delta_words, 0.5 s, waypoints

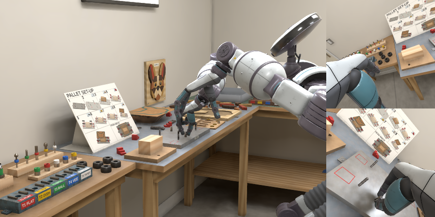R 107 508 2118, 2 98 20, -89 -7 45, 0, tips 21 44 153, 24 72 155, 9 55 80. L 130 326 1642, -1 100 0, 100 1 -10, 119, tips 22 14 152, 30 -130 154, 6 -130 154. Base. Camera 555, 0 18 98, 100 1 0

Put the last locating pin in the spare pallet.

R down 1 tipright 1t500507498i501493498m500500500 L down 1 away 1 tipright 1 B500500500
